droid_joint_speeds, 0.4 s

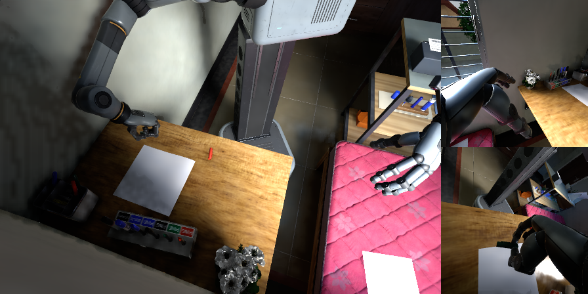R joints -50 57 29 93 -82 86 35, 208 -514 90, 22 -9 -97, -27 95 -15, 0, tips 17 33 107, 25 55 109, 6 44 68, -13 41 60. L joints 60 74 -80 106 -34 21 151, 522 45 265, -21 -60 -77, -83 52 -18, 96, tips 17 13 122, 29 -106 123, 6 -107 125, -18 -107 121. Torso joints 682. Base. Camera 686 -356 754, -50 10 -86, 21 98 -1

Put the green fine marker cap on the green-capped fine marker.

[0.23, -0.21, 0.09, 0.04, 0.20, -0.27, 0.17, 0.99, 0.000, 0.000, 0.000, 0.000, 0.000, 0.000, 0.000, 0.000, 0.003, 0.000, 0.000, 0.000, 0.01, 0.00, 0.00, 0.00, 0.00, 0.00, 0.01, 0.00, 0.000, 0.000, 0.000, 0.000, 0.000, 0.000, 0.000, 0.000, 0.000, 0.000, 0.000, 0.000, -0.003, 0.000, 0.000, 0.000]
